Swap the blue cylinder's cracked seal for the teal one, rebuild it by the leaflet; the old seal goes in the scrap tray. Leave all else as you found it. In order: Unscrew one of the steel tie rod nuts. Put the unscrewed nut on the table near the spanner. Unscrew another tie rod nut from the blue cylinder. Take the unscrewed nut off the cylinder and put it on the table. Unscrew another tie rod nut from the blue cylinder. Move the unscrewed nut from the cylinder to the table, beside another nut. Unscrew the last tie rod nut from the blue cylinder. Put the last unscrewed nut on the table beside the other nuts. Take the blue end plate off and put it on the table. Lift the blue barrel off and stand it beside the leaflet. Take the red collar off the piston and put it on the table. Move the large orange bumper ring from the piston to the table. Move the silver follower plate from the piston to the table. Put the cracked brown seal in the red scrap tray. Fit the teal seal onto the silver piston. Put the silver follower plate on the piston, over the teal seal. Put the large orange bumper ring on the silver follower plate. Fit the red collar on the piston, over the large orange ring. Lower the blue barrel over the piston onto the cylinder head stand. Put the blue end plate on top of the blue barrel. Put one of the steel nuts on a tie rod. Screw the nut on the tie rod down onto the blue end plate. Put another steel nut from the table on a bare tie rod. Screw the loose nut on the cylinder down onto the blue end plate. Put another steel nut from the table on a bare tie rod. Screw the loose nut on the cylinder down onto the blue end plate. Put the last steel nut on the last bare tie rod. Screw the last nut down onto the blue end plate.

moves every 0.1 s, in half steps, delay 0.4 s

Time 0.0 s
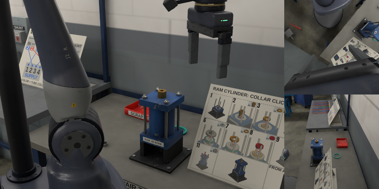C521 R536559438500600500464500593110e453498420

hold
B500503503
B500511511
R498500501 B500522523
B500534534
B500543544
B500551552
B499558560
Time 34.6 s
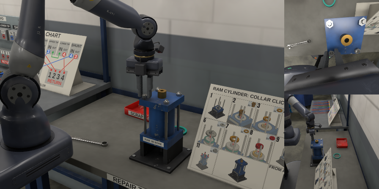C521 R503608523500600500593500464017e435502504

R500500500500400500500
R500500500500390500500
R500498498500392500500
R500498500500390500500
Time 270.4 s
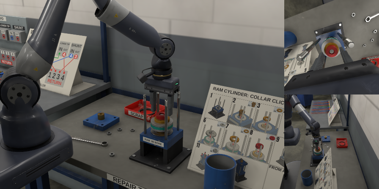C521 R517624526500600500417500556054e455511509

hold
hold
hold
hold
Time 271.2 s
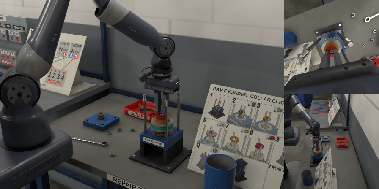C521 R517624526500600500417500556016e454511509

hold
hold
R500500500
hold
R500500500
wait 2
R500500500
R500506500
R498510498
R498510498
R500510500
R500514500
R500516500
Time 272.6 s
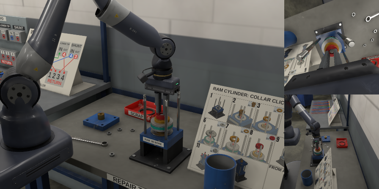C521 R517625526500600500417500556016e455511509

hold
R500518500
hold
hold
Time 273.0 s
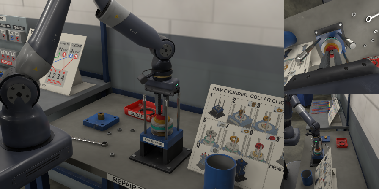C521 R517626526500600500417500556016e455511509

R500516500
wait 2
R500494500
R500472500
R500440500
R500422500
R500418500
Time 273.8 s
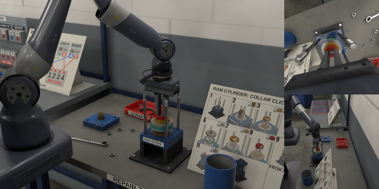C521 R517626526500600500417500556016e456512509

R500428498
R504446494
R511464485500500500540
R522480468500500500540
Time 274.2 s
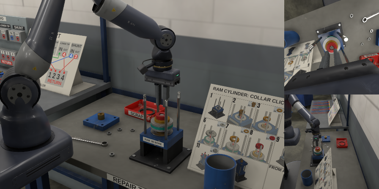C521 R517615526500600500417500556016e450508507

R533488454500500500540
R546492435500500500540
R555496424498500500540
R561500416498500500540
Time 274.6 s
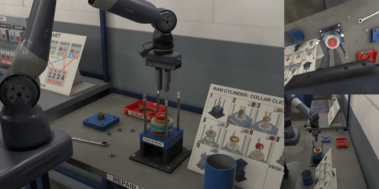C521 R518603524500600500417500556020e445505505

R562506414500500500540
R561514416500500500540
R561520416500500500536
R559530418
